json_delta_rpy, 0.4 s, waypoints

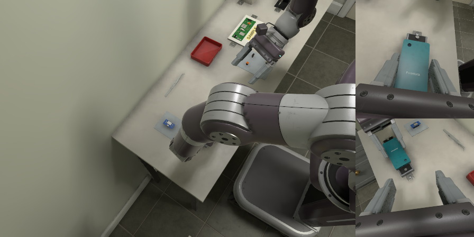R 392 -57 124, 32 66 -68, 90 -43 1, 77. L 403 109 41, -5 -76 -65, -100 7 -1, 57. Base. Camera 282 444 836, 27 -32 -91, -85 -53 -6

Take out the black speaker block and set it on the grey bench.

{"right": {"position": {"x": 0.5, "y": 0.1, "z": -0.3}}, "left": {"position": {"x": 0.2, "y": 3.7, "z": 16.1}, "rotation": {"roll": 0.0, "pitch": 0.1, "yaw": 0.0}, "grip": 0.50}, "base": {"forward": -0.1, "left": 0.1, "turn_left": 0.0}}
